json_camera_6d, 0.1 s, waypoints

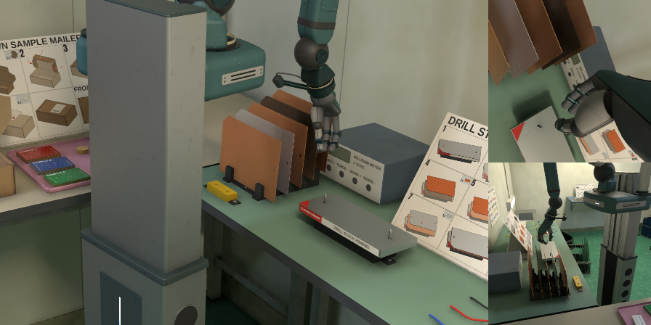R 185 -38 1887, -3 100 5, 52 -3 86, 21, tips 15 28 125, 21 63 125, 4 64 125. Base. Camera 849, 5 -92 -38
{"arm": {"position": [0.185, -0.038, 1.887], "rotation": [-0.855, -0.057, 0.515, 0.517, -0.029, 0.855], "gripper": 0.021, "thumb": [0.015, 0.028, 0.125], "index": [0.021, 0.063, 0.125], "middle": [0.004, 0.064, 0.125]}, "base": [0.000, 0.000, 0.000]}

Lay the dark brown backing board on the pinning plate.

{"arm": {"position": [0.184, -0.052, 1.893], "rotation": [-0.922, -0.011, 0.387, 0.386, 0.022, 0.922], "gripper": 0.018, "thumb": [0.015, 0.030, 0.124], "index": [0.021, 0.063, 0.125], "middle": [0.004, 0.062, 0.125]}, "base": [0.000, 0.000, 0.000]}
